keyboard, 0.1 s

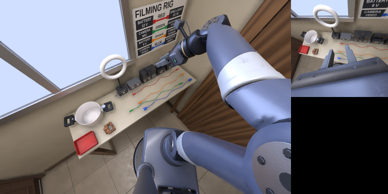R 72 321 382, -58 73 35, 51 0 86, 36. Base. Camera 1535, 0 86 51, 100 0 0

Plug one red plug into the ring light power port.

B 1 -7 1.3
